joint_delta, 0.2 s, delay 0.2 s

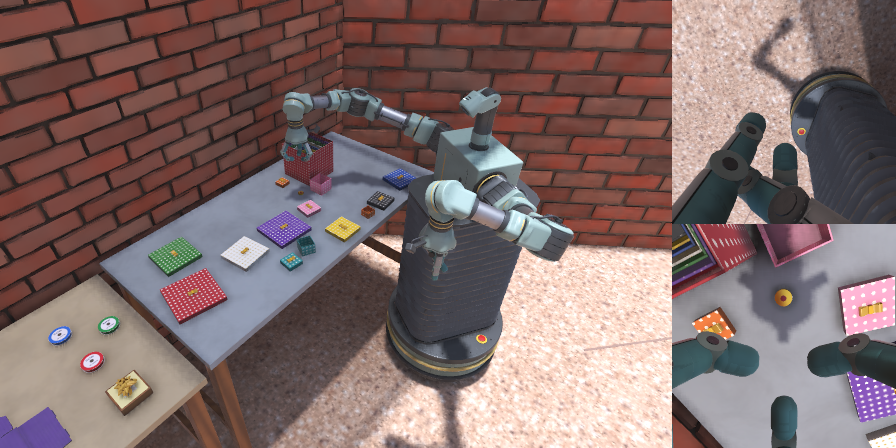R joints 111 40 -103 57 -120 123 85, 597 -374 998, 0 0 -100, 36 93 0, 35, tips 0 -26 132, 22 12 132, -22 13 132. L joints 143 64 -117 97 -119 139 -68, 402 422 1085, 0 0 -100, 69 -72 0, 32, tips 0 -34 130, 16 -14 157, -15 -7 155. Torso joints 258. Base. Camera 887 1141 1936, -22 -73 -64, -96 29 -1

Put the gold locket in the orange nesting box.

R432527532552500432566501t500500500i500500500m500500500 L500500500500500500500501t500500500i500500500m500500500 B500500500
